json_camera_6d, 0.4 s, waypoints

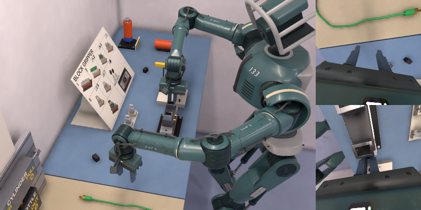R 62 -8 1578, -1 74 67, -98 -14 14, 8. L -113 255 1308, -1 74 67, -84 -37 40, 46. Base. Camera 1161, 2 -74 -67
{"right": {"position": [0.062, -0.008, 1.578], "rotation": [-0.196, 0.658, -0.727, -0.980, -0.142, 0.136], "gripper": 0.008}, "left": {"position": [-0.113, 0.255, 1.308], "rotation": [-0.545, 0.560, -0.624, -0.838, -0.373, 0.398], "gripper": 0.046}, "base": [0.000, 0.000, 0.000]}

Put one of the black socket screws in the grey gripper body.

{"right": {"position": [0.062, 0.002, 1.587], "rotation": [-0.196, 0.658, -0.727, -0.980, -0.143, 0.135], "gripper": 0.000}, "left": {"position": [-0.113, 0.255, 1.308], "rotation": [-0.545, 0.560, -0.624, -0.838, -0.373, 0.398], "gripper": 0.046}, "base": [0.000, 0.000, 0.000]}
